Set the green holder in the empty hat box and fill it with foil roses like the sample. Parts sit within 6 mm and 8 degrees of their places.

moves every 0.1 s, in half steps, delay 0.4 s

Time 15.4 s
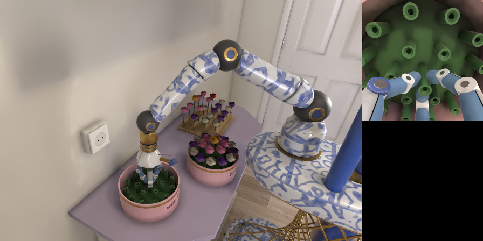C531 R476660405499600495424496436009t500489646i512507647m489506647e538549429

R500498500499498502500
R499500497
R501504498499498502500
R500508500
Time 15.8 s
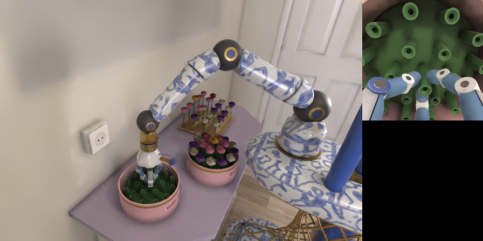C531 R476660405499600495424496436009t500489646i512507647m489506647e538548429

R500508500
R500508500m520490487
hold
hold
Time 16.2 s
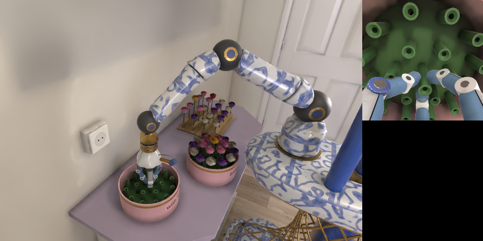C531 R476661405498600494424495435009t500489646i512507647m489506647e538549429

R500502500t500510495i484492491m515492491
Rt500503498i494497497m505497497
Rt500499500i501500500m499500500
Rt500499500i501501500m499501500
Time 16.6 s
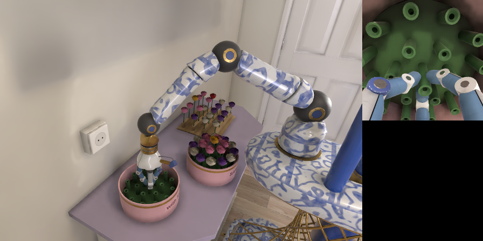C531 R476662405498600494424495435009t500489646i512507647m489506647e537550429

Rt500498500i501501500m499501500
Rt500498500i501501500m498501500
Rt500494500i504503500m495503500
Rt500489500i509505499m490506499
Rt500486500i511506499m488507499
Rm490506500
Rt500494500i505503500
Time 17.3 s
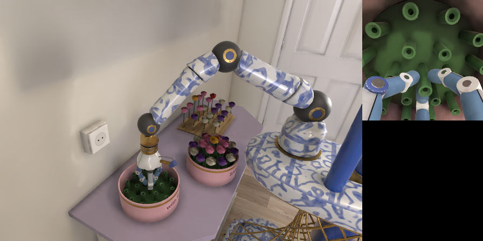C531 R476663405498600494424495435014t500486646i515509647m487507647e537550429

hold
R502496501m499501500
R502478501
R504458506t500499500
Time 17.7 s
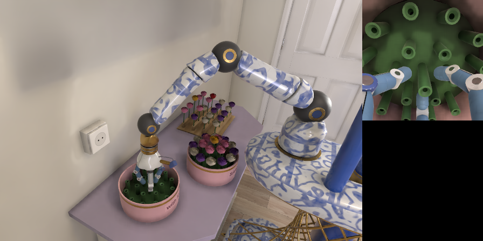C531 R476663405498600494424495435039t500473646i524514646m476513646e537550429

R516450530500504500500
R532456560500508500500
R543462582500516500500
R550466591501522498500
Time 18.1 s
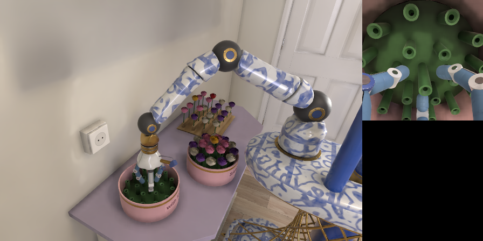C531 R476661405498600494424495435044t500471646i526515646m474515647e538549429

R551472593501524496500
R550474595501526498500
R550476597501526498500
R550478597501526498500
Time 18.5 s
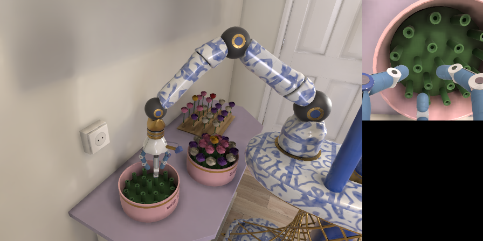C531 R482652415497600494421494439044t500470646i526515646m474515646e545539435

R548480596501526496500
R547482598501526496500
R546482600501526498500
R546484600501524498500
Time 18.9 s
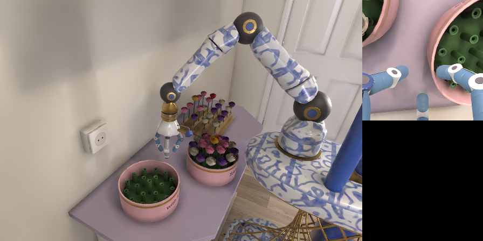C531 R492647433497600495412495453044t500470646i526515646m474515646e555529444

R546484600501526498500
R544486601503526499500
R542486601503526499500
R543488603501526498500
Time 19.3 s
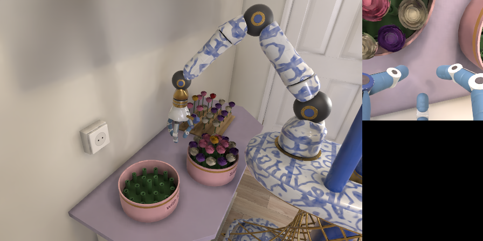C531 R504642456497600496404496473044t500470646i526515646m474515646e564525451

R541490602501526498500
R541492602501526498500
R541494602501526496500
R540494604503526499500
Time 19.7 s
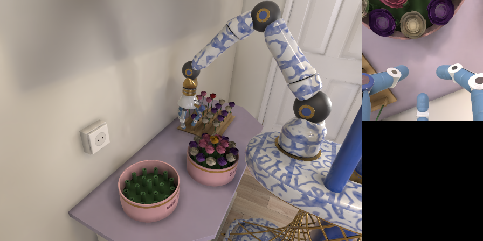C531 R513639477497600498400497492044t500470646i526515646m474515646e571523457

R539496603503526499500
R539498603503526499500e515526545
R536502605503526499500
R536506605503526499500
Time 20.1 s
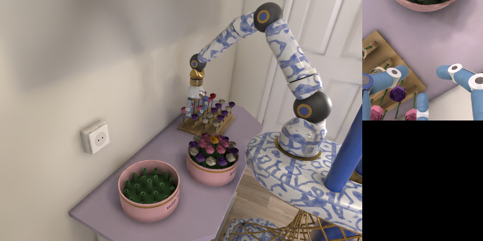C531 R522637499498600498401499511044t500470646i526515646m474515646e576525464

R534510604501526498500
R534516604501524498500
R532528599503520499500
R529538591503514499500
